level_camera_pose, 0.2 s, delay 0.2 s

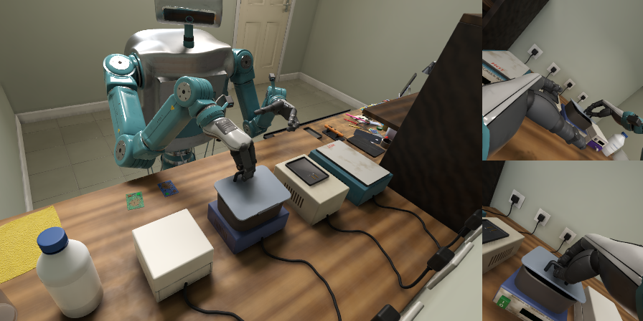R 60 394 465, 36 91 -21, 53 -39 -75, 0, tips 15 40 124, 21 51 125, 4 50 125. L 147 383 724, -60 -1 -80, -80 4 59, 96, tips 15 12 123, 21 -106 124, 4 -106 125. Camera 1433, 7 61 79, 99 -12 0
R515598366536591479553461425000t500500500i500500500m500500500 L537596431440499420420504559096t500500500i500500500m500500500

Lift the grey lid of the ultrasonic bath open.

R517591363537593491555471422000t501510497i499496498m500498498
